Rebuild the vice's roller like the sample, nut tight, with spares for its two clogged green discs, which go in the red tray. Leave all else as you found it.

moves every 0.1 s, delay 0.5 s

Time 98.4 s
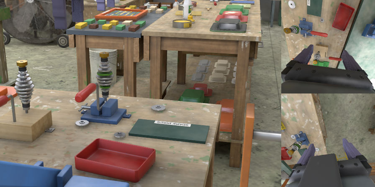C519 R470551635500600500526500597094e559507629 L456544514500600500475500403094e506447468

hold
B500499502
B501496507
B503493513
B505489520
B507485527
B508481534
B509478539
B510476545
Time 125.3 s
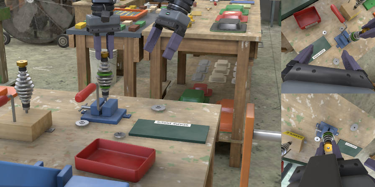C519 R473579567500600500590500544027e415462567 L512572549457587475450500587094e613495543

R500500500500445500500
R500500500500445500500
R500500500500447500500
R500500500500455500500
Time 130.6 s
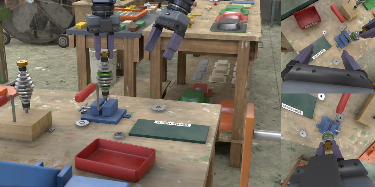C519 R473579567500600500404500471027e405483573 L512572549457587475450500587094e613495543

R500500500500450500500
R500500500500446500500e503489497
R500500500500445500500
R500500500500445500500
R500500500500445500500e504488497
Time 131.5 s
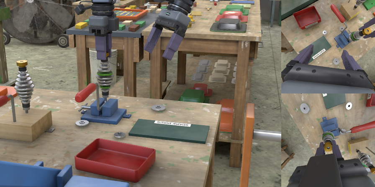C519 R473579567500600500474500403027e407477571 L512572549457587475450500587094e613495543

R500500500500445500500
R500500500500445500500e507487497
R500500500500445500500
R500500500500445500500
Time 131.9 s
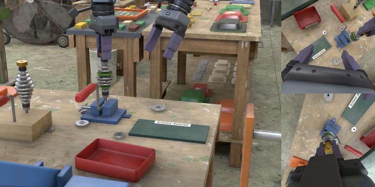C519 R473579567500600500554500416027e409473570 L512572549457587475450500587094e613495543

R500500500500445500500
R500500500500445500500e510487497
R500500500500445500500e503496499
R500500500500445500500
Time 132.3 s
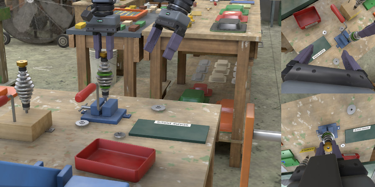C519 R473579567500600500599500483027e412467569 L512572549457587475450500587094e613495543

R500500500500446500500e500498500
R500500500500446500500e496504501
R500500500500445500500
R500500500500445500500e499499500
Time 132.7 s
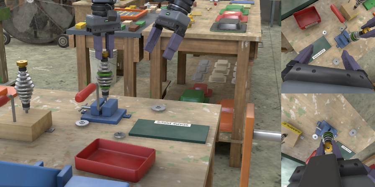C519 R473579567500600500578500562027e415462567 L512572549457587475450500587094e613495543

R500500500500445500500e499501500
R500500500500447500500
R500500500500455500500
R500500500500466500511
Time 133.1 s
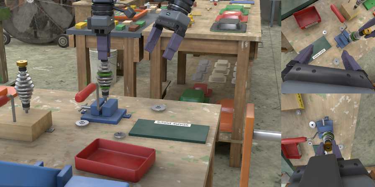C519 R473579567500600500507500600027e415463568 L512572549457587475450500587094e613495543

R500500500500481500500
hold
hold
hold
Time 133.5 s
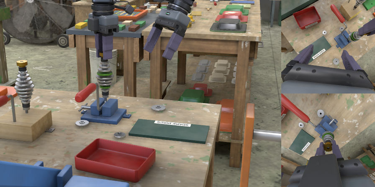C519 R473579567500600500431500572027e416462567 L512572549457587475450500587094e613495543

hold
R500500500500502500500
R500500500500513500500
R500500500500527500500
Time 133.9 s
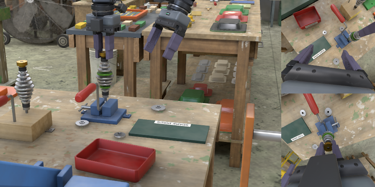C519 R473579567500600500411500547027e417460567 L512572549457587475450500587094e613495543

R500500500500541500500
R500500500500550500500
R500500500500553500500e493509502
R500500500500554500500
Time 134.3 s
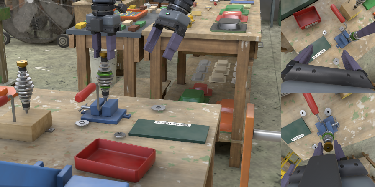C519 R473579567500600500412500548038e417460567 L512572549457587475450500587094e613495543

R500500500500555500500
R500500500500555500500
R500500500500555500500e493510503
R500500500500555500500
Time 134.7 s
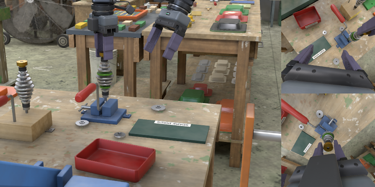C519 R473579567500600500452500588038e414465568 L512572549457587475450500587094e613495543

R500500500500555500500
R500500500500555500500e496509502
R500500500500554501500
R500500500500554500500
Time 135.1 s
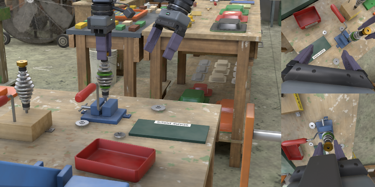C519 R473579567500600500533500595038e411470569 L512572549457587475450500587094e613495543

R500500500500555500500
R500500500500555500500e498508502
R500501500500555500500
R500500500500555500500
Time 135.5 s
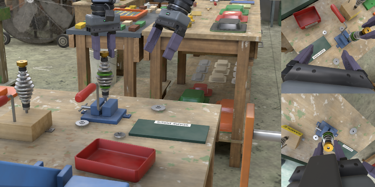C519 R472579567500600500592500539038e408474570 L512572549457587475450500587094e613495543

R500500500500555501500e501501499
R500500500500555501500e505495497
R500500499500555500500
R500500500500554500500e498503501
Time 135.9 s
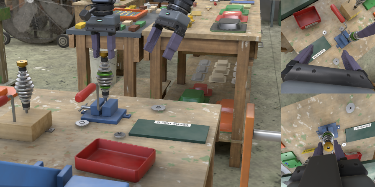C519 R473579567500600500591500458038e406478571 L512572549457587475450500587094e613495543

R500500500500554500500e503494498
R500500500500555500500
R500500500500555500500e497506502
R500500501500553500500e499505501
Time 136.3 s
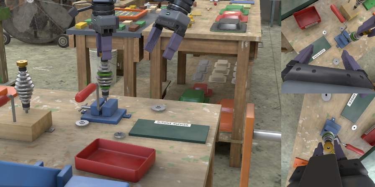C519 R473579567500600500529500404038e406479572 L512572549457587475450500587094e613495543

R500500500500545500500e503494498
R500500500500534500500
R500499499500519500500
hold
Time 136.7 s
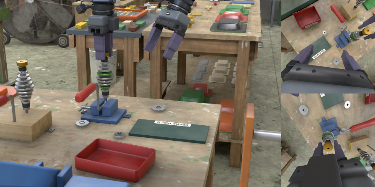C519 R473579567500600500449500414038e406480572 L512572549457587475450500587094e613495543

hold
R500500500500500500462
hold
hold
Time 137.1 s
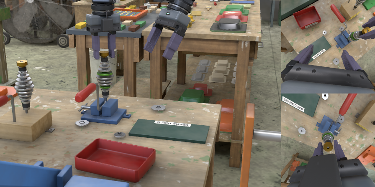C519 R473579567500600500406500465038e406479572 L512572549457587475450500587094e613495543

hold
hold
hold
hold
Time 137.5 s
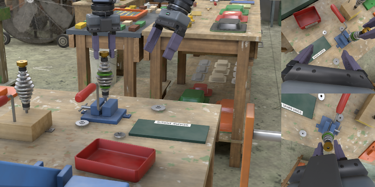C519 R472579567500600500404500471038e406480572 L512572549457587475450500587094e613495543

hold
R500500500500486500500e500496499
R500500500500471500500
R500500500500459500500e502492498
R500500500500450500500
R500500500500447500500e505488497
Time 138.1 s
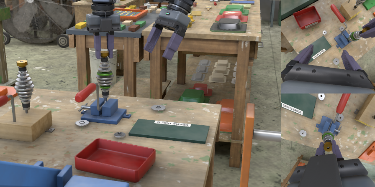C519 R473579567500600500404500470027e406480572 L512572549457587475450500587094e613495543

R500500500500446500500
R500500500500445500500
R500500500500445500500e506489497
R500500500500445500500
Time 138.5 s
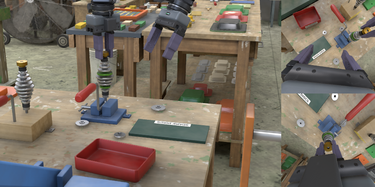C519 R473579567500600500429500429027e407478571 L512572549457587475450500587094e613495543

R500500500500445500500
R500500500500445500500e508489497
R500500500500445500500
R500500500500445500500e509486497
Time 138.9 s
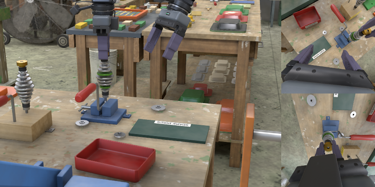C519 R473579567500600500505500400027e409473570 L512572549457587475450500587094e613495543

R500500500500445500500
R500500500500445500500
R500500500500446500500
R500500500500445500500e500500500
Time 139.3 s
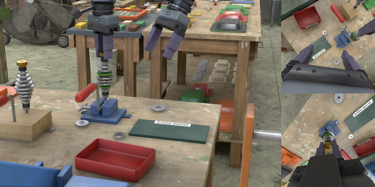C519 R473579567500600500577500437027e411468569 L512572549457587475450500587094e613495543

R500500500500445500500
R500500500500445500500e500501500
R500500500500445500500e500502500
R500500500500445500500
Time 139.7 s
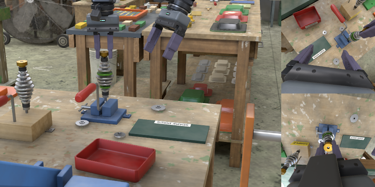C519 R473579567500600500599500515027e414463568 L512572549457587475450500587094e613495543

R500500500500445500500e499501500
R500500500499445500500
R500500500499445500500e503498499
R500500500500445500500e499502500
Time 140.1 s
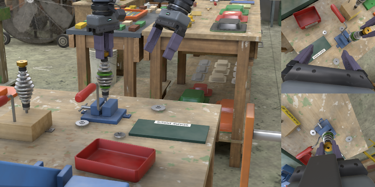C519 R473579567500600500556500583027e415462568 L512572549457587475450500587094e613495543

R500500500500447500500
R500500500500455500500
R500500500500466500511
R500500500500481500500
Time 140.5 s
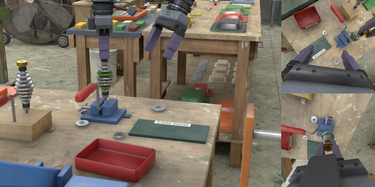C519 R473579567500600500475500597027e415462568 L512572549457587475450500587094e613495543

hold
hold
R500500500500502500500
R500500500500515500500
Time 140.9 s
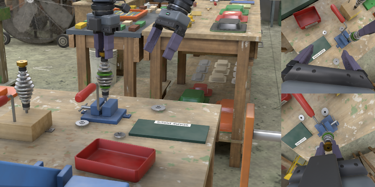C519 R473579567500600500417500556027e416461567 L512572549457587475450500587094e613495543

R500500500500530500500
R500500500500542500500
R500500500499550500500
R500500500500554500500
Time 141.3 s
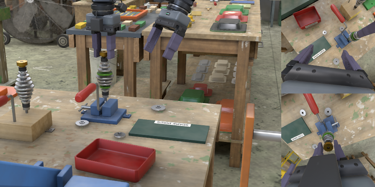C519 R473579567500600500412500547038e417460567 L512572549457587475450500587094e614495543

R500500500500555500500
R500500500500555500500e495509502
R500500500500555500500
R500500500500554500500
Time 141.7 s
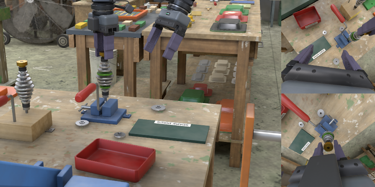C519 R473579567500600500445500584038e415463568 L512572549457587475450500587094e614495543

R500500500500554500500
R500501500500555500500
R500500500500555500500e497509502
R500500500500555500500
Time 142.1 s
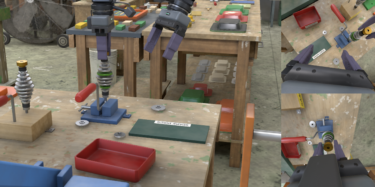C519 R473579567500600500525500597038e411468569 L512572549457587475450500587094e614495543

R500500500500555500500
R500500500500554500500
R500500500500554501500e498508501
R500500500500555500500
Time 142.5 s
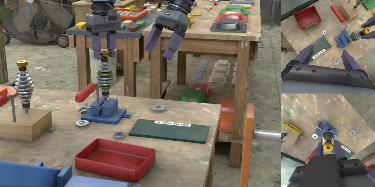C519 R473579567500600500589500546038e408474570 L512572549457587475450500587094e613495543

R500500500500555500500e499504501
R500501500500555500500e501494498
R500500499500555500500
R500500500500554500500
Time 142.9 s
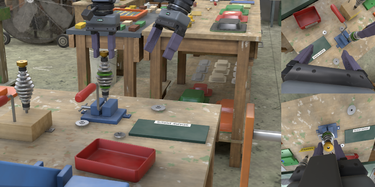C519 R473578567500600500594500465038e406478572 L512572549457587475450500587094e613495543

R500500501500553500500e500501500
R500500500500547500500e503490497
R500500499500537500500
R500500500501520500500
